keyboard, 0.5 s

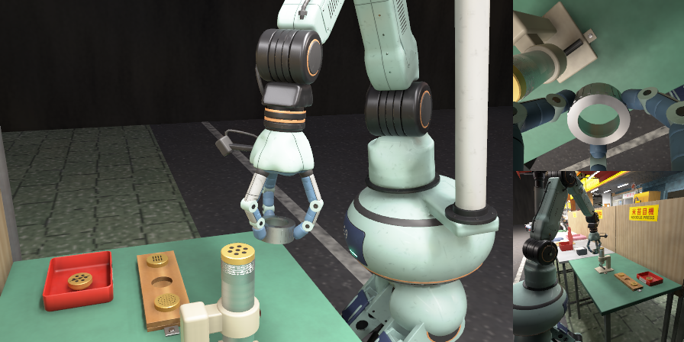R 33 290 636, -5 100 -7, 72 9 68, 50, tips 0 -33 146, 29 17 146, -29 16 146. Base. Camera 498, 0 30 95, 100 -1 0

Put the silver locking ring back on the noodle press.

> a49 r37 s73 i4 q3 l3 x15 thumb 0 -1 1 index 1 0 1 middle 0 1 1
